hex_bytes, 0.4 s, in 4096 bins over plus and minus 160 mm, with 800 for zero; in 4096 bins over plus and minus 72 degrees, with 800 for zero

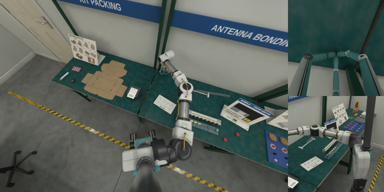R 229 930 711, 1 100 8, -76 -4 65, 3, tips 0 -8 199, 8 5 199, -5 3 199. Base. Camera 969, 0 91 41, 100 0 0

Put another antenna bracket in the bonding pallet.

84A7517E67FE8067C7FFF800800800800800800800800800800800800
